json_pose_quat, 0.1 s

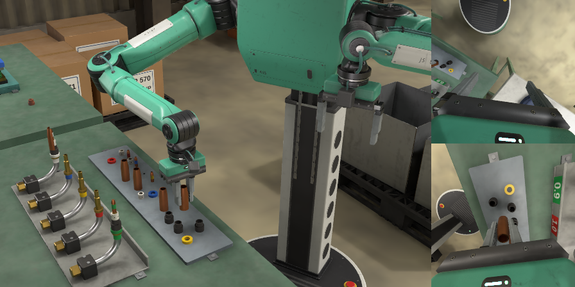R 530 -96 84, 0 0 -100, 89 -45 0, 24. L 426 282 331, 0 0 -100, 0 100 0, 110. Base. Camera 1501 606 884, -75 -47 -47, -52 85 -1
{"right": {"position": [0.530, -0.096, 0.084], "rotation": [0.000, -0.851, -0.526, -0.001], "gripper": 0.024}, "left": {"position": [0.426, 0.282, 0.331], "rotation": [0.001, 0.001, -1.000, 0.000], "gripper": 0.110}, "base": [0.000, 0.000, 0.000]}

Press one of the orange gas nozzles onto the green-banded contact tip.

{"right": {"position": [0.558, -0.104, 0.119], "rotation": [0.000, -0.774, -0.634, -0.001], "gripper": 0.000}, "left": {"rotation": [0.001, 0.001, -1.000, -0.001]}}
